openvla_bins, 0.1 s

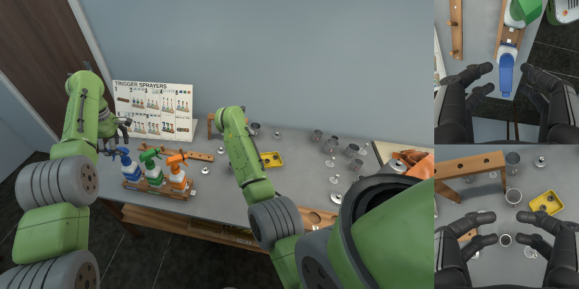R 95 -36 844, 22 16 96, 92 28 -26, 25, tips 18 -21 131, 18 21 131, -18 21 131, -18 -21 131. L -367 9 738, -1 67 75, -1 75 -67, 40, tips 19 28 147, 18 -28 147, -18 -27 146, -18 29 147. Base. Head -22 48. Camera 804, 0 -67 -74

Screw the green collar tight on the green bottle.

128 128 128 128 128 128 52 128 128 128 128 128 128 128 128 128 128 128 128 132 125 123 129 147 149 81 128 128 128 128 128 128 128 128 128 128 128 128 128 128 128 128 128
